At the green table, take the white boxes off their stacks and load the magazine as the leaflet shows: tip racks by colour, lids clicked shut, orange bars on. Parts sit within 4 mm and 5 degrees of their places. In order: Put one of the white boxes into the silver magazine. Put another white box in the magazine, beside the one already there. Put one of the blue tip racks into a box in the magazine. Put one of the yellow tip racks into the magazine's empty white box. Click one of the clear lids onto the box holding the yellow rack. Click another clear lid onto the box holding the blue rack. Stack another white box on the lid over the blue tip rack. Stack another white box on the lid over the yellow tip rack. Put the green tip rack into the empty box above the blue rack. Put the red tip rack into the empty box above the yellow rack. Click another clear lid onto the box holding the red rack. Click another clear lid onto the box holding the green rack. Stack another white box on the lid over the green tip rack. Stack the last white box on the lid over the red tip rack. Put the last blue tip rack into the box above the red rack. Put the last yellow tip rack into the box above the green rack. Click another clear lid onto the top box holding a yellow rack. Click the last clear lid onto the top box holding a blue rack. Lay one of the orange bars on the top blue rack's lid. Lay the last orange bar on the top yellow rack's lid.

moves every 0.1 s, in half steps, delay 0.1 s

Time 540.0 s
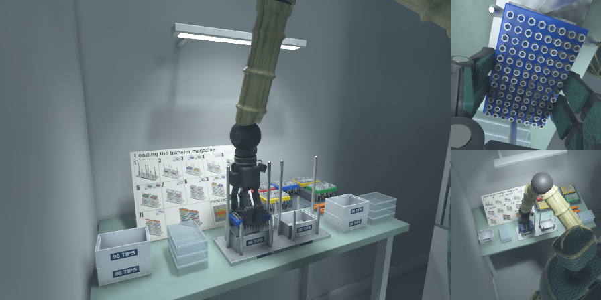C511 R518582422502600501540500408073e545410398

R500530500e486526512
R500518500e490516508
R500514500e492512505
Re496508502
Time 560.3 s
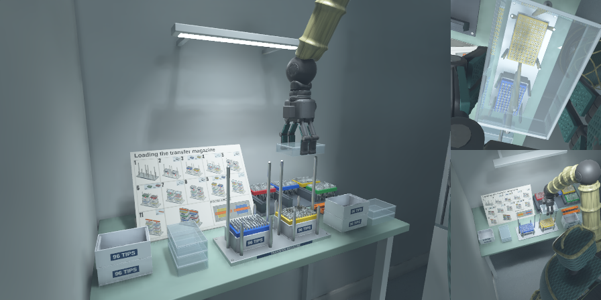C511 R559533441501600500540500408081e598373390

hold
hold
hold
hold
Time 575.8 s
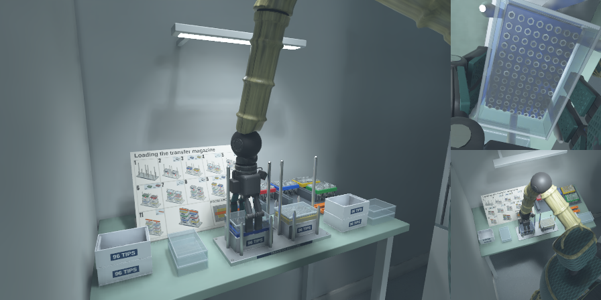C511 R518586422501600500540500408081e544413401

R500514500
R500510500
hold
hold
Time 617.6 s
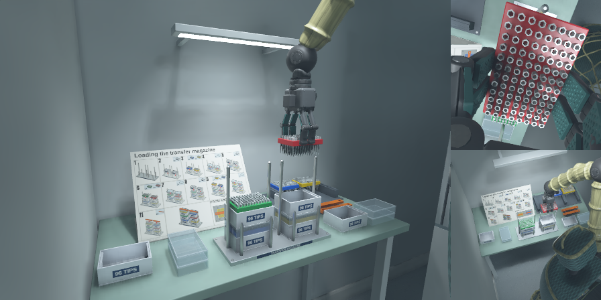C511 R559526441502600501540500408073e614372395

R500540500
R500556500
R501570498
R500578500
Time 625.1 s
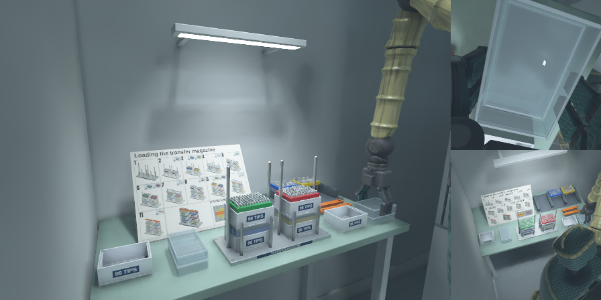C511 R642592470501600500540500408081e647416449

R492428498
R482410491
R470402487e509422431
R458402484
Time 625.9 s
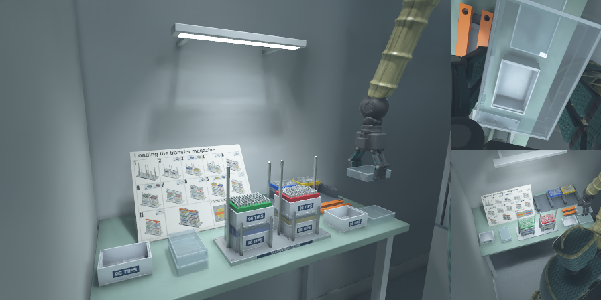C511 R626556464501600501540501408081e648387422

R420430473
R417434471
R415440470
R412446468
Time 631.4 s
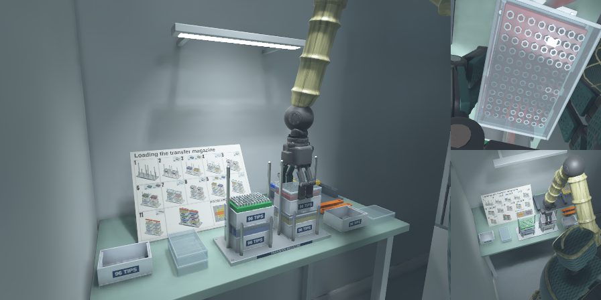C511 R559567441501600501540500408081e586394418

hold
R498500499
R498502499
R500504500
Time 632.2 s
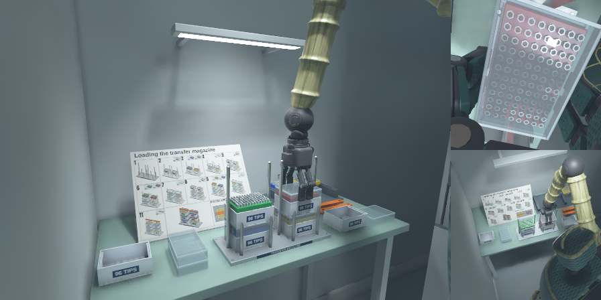C511 R559569441501600500540500408081e585395419

hold
R498502499502500501514
R498502499502500501513
hold
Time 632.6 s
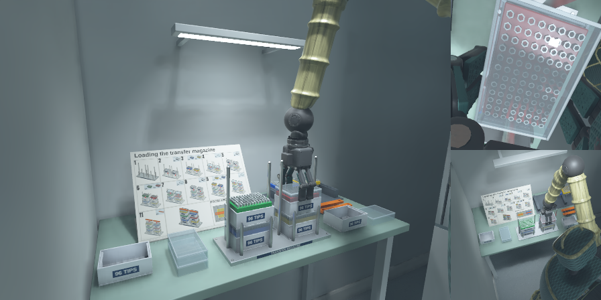C511 R559569441501600501540500408095e584396419

hold
R501492498
R501480498
R500462500500500500504
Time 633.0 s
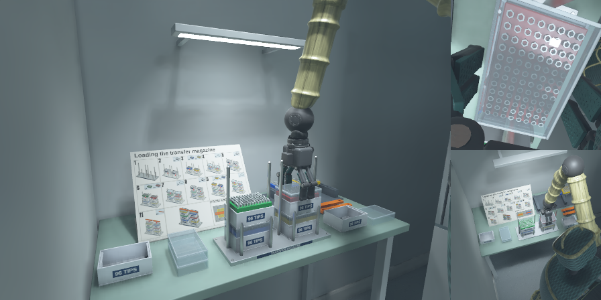C511 R559567441501600501540501408094e585394418

R500442500
R493432496500490500500e544456461
R485432491500474500500
R469434486500466500500
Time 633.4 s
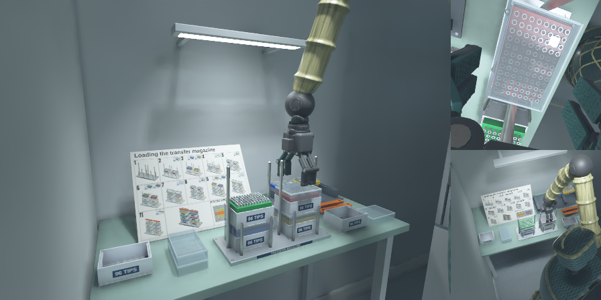C511 R558554440500600501548501412098e595385411

R453436481498464499500
R442438477499462497500
R432440469500462500500
R424444467500462500500
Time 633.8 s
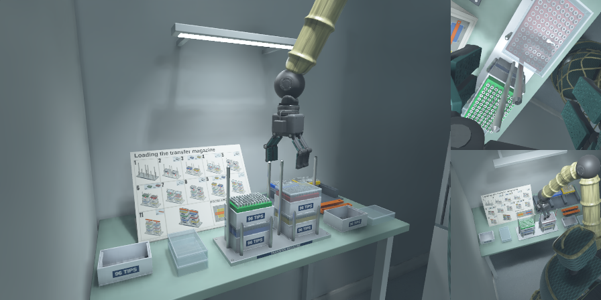C511 R546540435501600501571500429098e601380405

R419448463500464500500
R415454463500464500500
R411460461499462502500
R408468459497462501500
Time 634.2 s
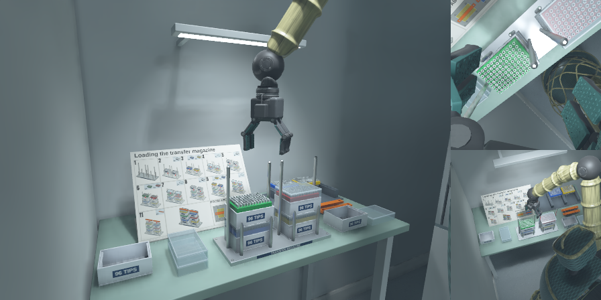C511 R528530427501600502588500452098e600379402

R408474459497464501500
R407484461499464502500
R410492460499462502500
R412504459500462500500
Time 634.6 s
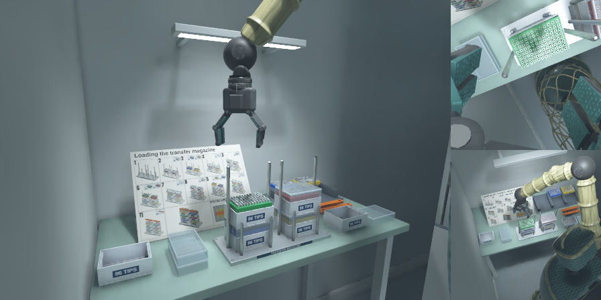C511 R508526418501600501598499478098e592383404

R413516462500464500500e436530506
R417530464499464502500e431536510
R421546465499464502500e430544516
R431564468499464502500
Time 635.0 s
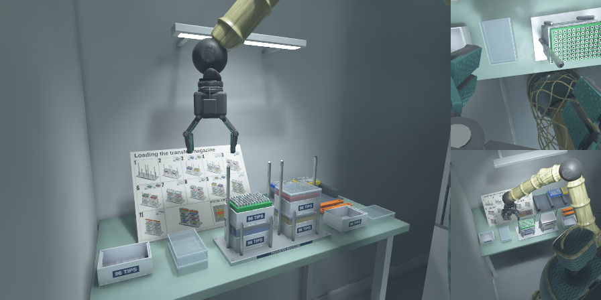C511 R490532410501600501600499506098e577391407

R441582474499464502500
R452594479501466503500
R465604484501472503500
R478608489499476502500
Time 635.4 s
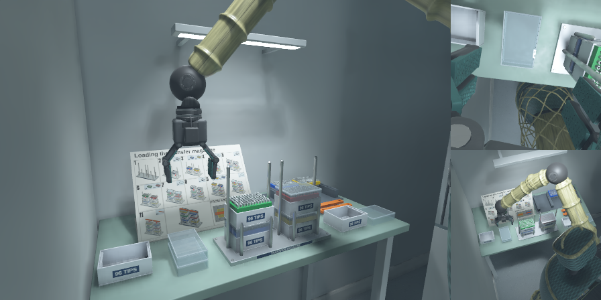C511 R479551405501600501595499530098e560404410

R491612495499480502500
R497606501501486503500
R500596500
R501576498
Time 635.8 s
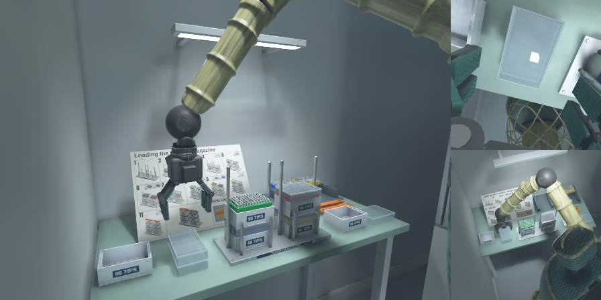C511 R477573404500600501591500541098e548418413

R503552502
R503528502
hold
hold
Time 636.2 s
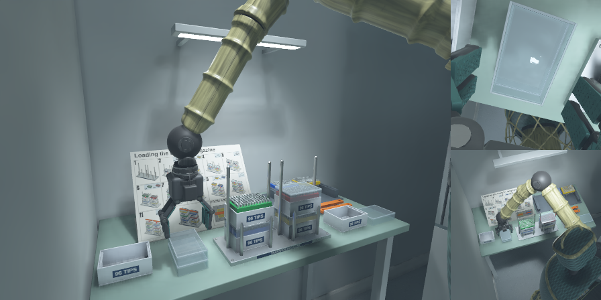C511 R478581404500600501592500540098e545423413

hold
hold
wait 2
R500500500
R500502500
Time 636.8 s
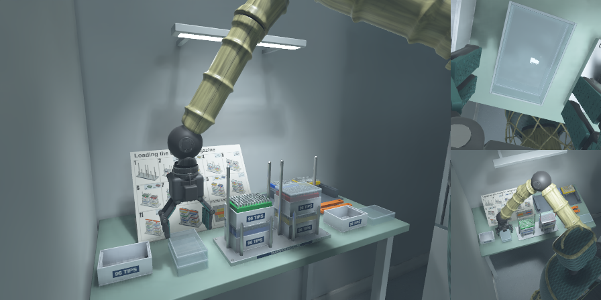C511 R478581404499600501592500540098e545423412

hold
hold
hold
R500506500
R500518500
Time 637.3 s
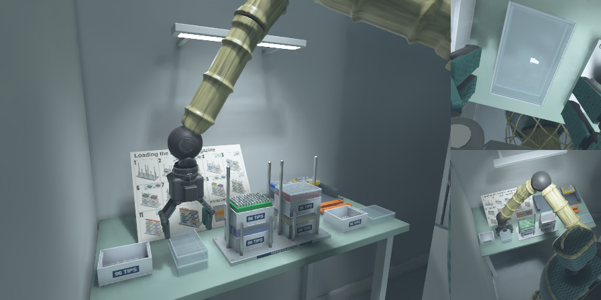C511 R478581404499600501592500540098e544423412

R500536500
R500548500
R500548500
R500544500
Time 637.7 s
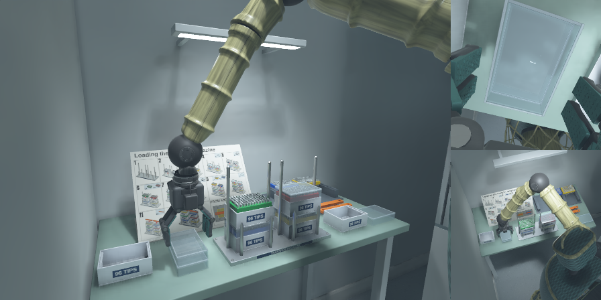C511 R478589405500600501592500540098e540430413

R500532500500500500500
R500520500
R499508502
hold
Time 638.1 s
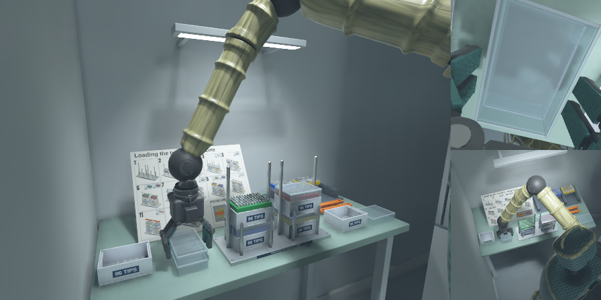C511 R478596405500600501592500540098e537433413

hold
R501500498500500500471
hold
hold
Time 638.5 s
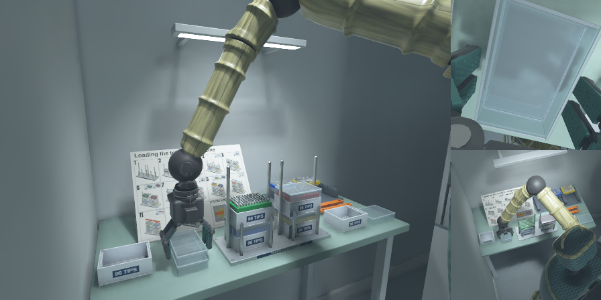C511 R478596405500600501592500540085e537433413

hold
hold
hold
R500486500
R500470500
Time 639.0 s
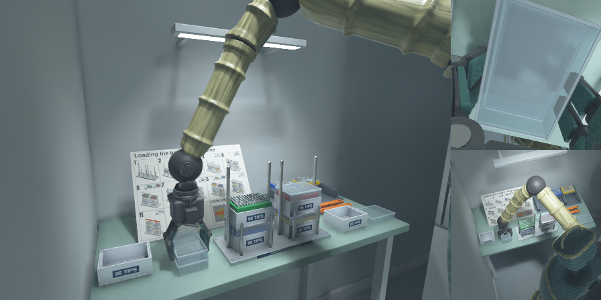C511 R478595405500600501592500540081e538433413

R500444500
R501424498500504500500
R503404499500510500500
R504394500501516498500
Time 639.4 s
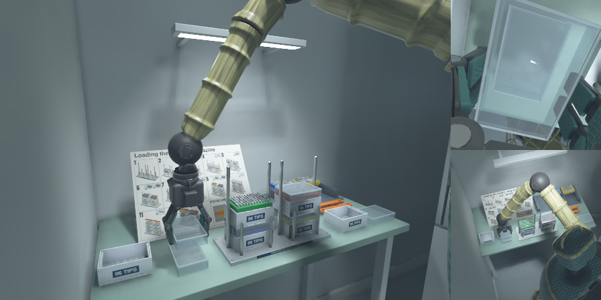C511 R478579405499600501593500537081e545422412

R507388504499520497500
R511390504498524499500
R516392508500526500500
R522392511500530500500
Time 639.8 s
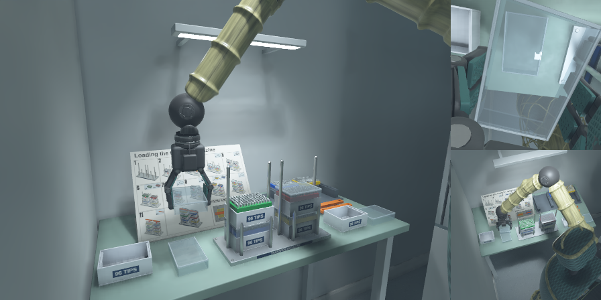C511 R480556406500600501598500521081e558406409

R526396511498532499500
R531402514498536499500
R539416516499536497500
R541428517499538497500
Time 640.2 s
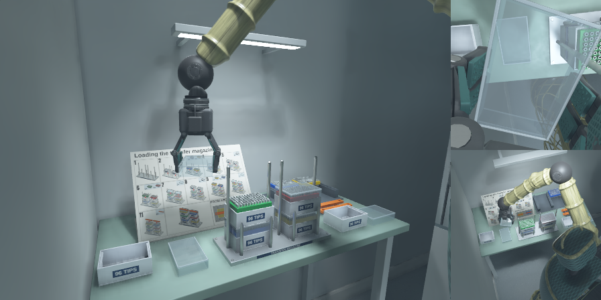C511 R487535409500600501600500495081e573392405

R543442518500538500500
R543454518500538500500e543460467
R544464519501536498500
R544472519501536498500
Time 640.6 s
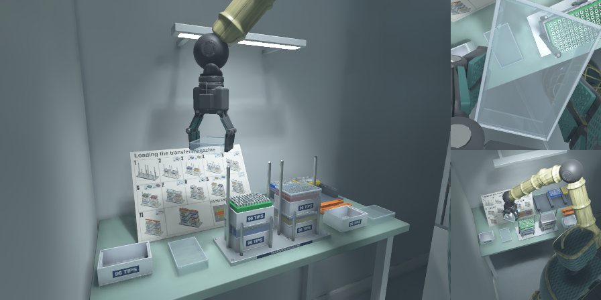C511 R497524413500600501595500468081e583383399

R544482519500538500500
R544490519498538499500
R544498519501536498500
R543504518501536498500
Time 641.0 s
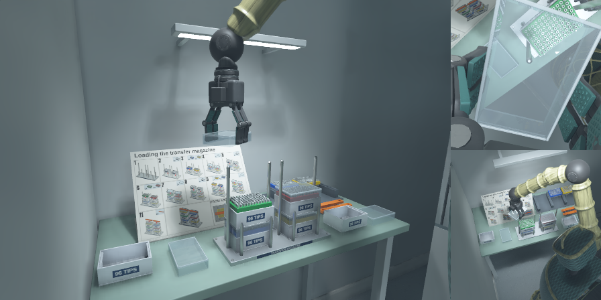C511 R505522417500600500584500445081e587380395

R540510515500538500500
R536514514500538500500
R533520515501536498500
R529524515501536498500
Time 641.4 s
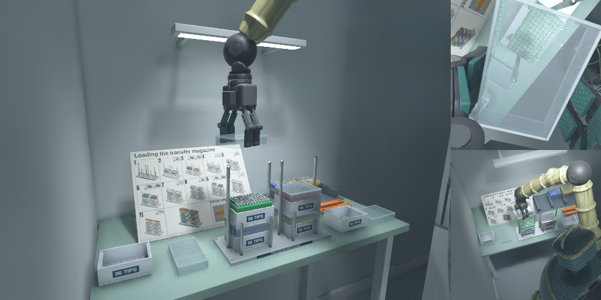C511 R514525421501600501562500422081e588377391

R523530509500536500500
R516532505500534500500
R510530503500524500500
R504526500500512500500
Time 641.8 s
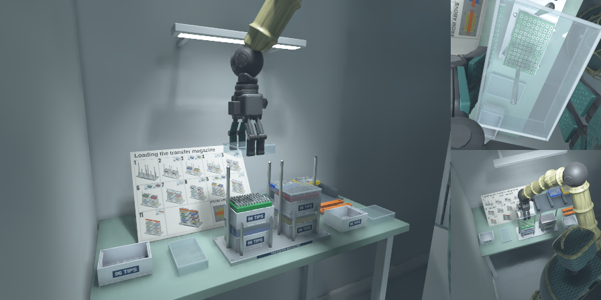C511 R518532422501600500542500409081e583378389

R501516498
R500504500500502500500
hold
hold
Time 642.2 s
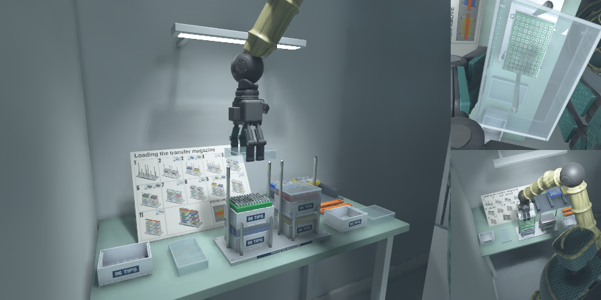C511 R518534422501600500540500408081e582379390

R500510500
R500522500
R500532500
R501540498
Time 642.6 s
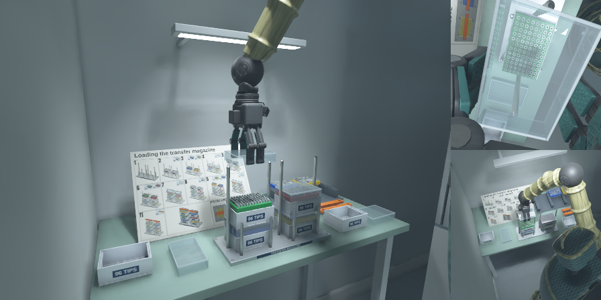C511 R518538423501600500540500408081e579381391

R501558498502500501500
R500574500
R498584499
R498584499
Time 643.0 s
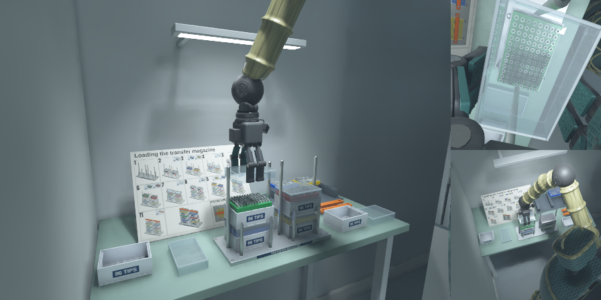C511 R518553423501600500540500408081e569389396

R500572500
R501554498
R501538498
R501530498
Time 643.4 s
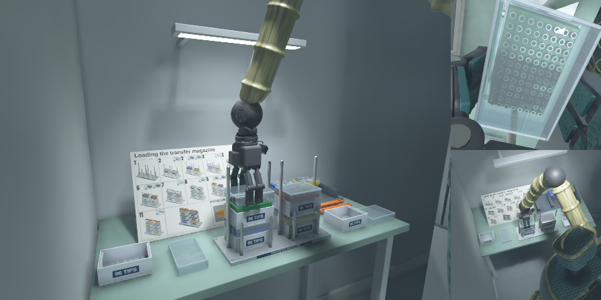C511 R518566422501600501540500408081e560398400

R500524500
R500520500
R500510500
hold
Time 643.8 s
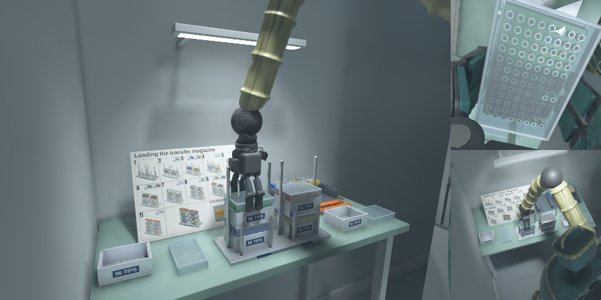C511 R518569422501600501540500408081e558400401

hold
R500504500
R500500500
R500494500
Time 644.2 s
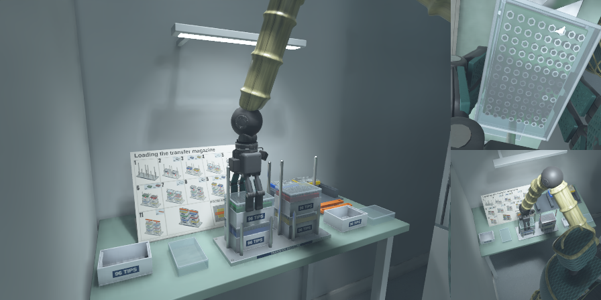C511 R518569422501600501540500408081e559400401

R500490500
R500490500
hold
hold
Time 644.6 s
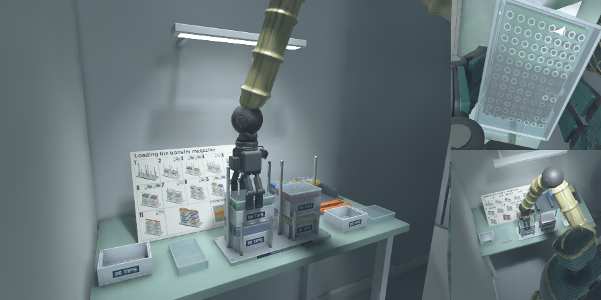C511 R518568423501600501540500408081e559399401

hold
R500502500
R501504498
R501506498
R498506499
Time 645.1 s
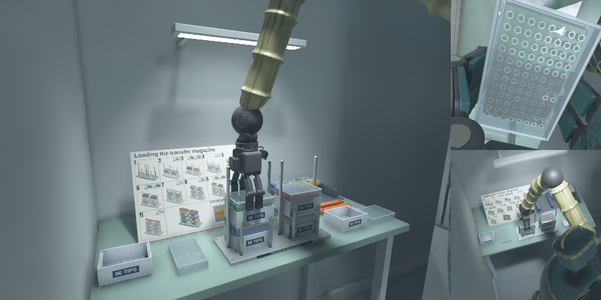C511 R518568422501600501540500408081e559399401

R498504499
hold
hold
R500502500500500500514
R500502500500500500513
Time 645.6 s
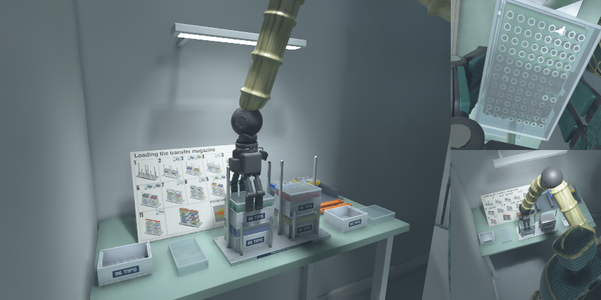C511 R518569422501600501540500408081e559400401

hold
hold
R500492500
R500480500
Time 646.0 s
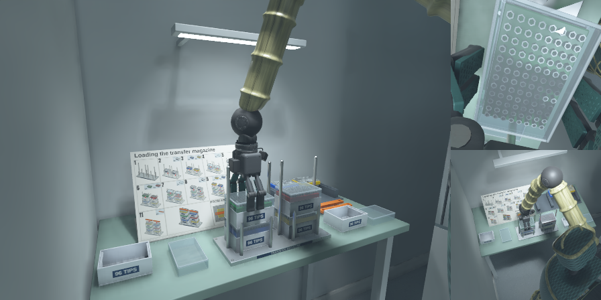C511 R518569423501600501540500408094e559400401

R498458499500500500504
R499432497
R478426489e531456463
R442440477
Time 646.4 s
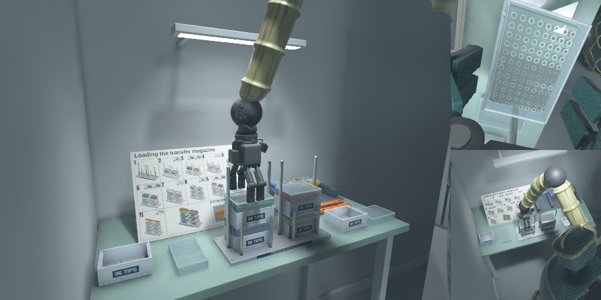C511 R518558422501600501540500408098e565392396

R410466467
R395490465
R393510464500502500500
R396518464
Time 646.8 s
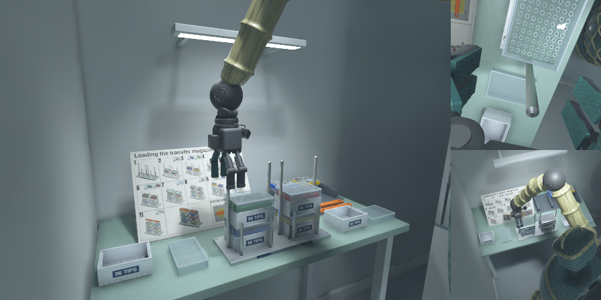C511 R498552415502600501540500408098e556394388

R397524462
R395530461
R396534464
R398538465499502502500
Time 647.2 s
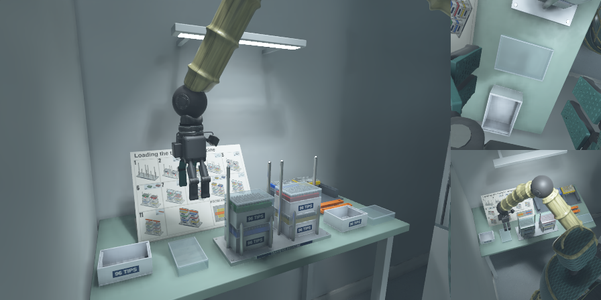C511 R476558407502600501539500408098e542405383

R401540467e444564497
R402544465e451568512
R404548466e456576527
R406552467e459584538
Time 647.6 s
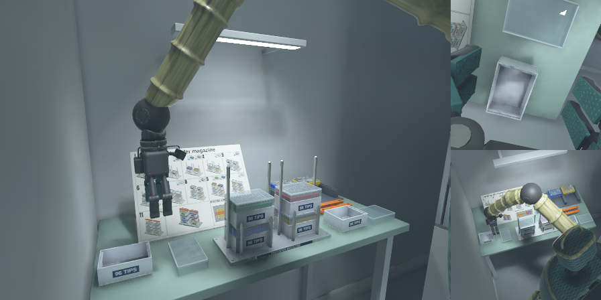C511 R455567400502600500538499408098e530420385

R414556472501502503500e461588535
R430562477e465586531
R454556484e472570520
R480542495e483542509
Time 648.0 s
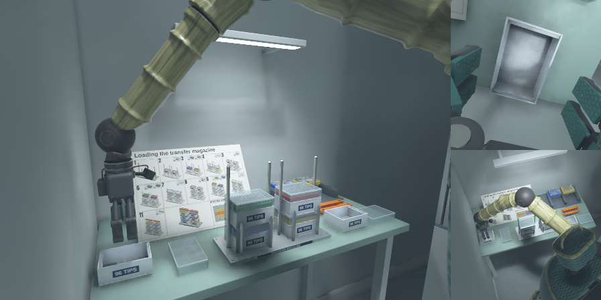C511 R438579394502600500538499407098e522438391

R497526501e492520502
Re497506501
hold
hold
